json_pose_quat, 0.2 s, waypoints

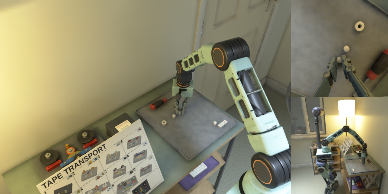R 564 -177 30, 0 -1 -100, 72 69 0, 15. Base. Camera -59 577 1056, 55 -46 -70, -65 -76 0
{"arm": {"position": [0.564, -0.177, 0.030], "rotation": [0.003, 0.393, 0.919, -0.002], "gripper": 0.015}, "base": [0.000, 0.000, 0.000]}

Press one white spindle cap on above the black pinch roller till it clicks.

{"arm": {"position": [0.564, -0.175, 0.041], "rotation": [0.004, 0.397, 0.918, 0.001], "gripper": 0.009}}
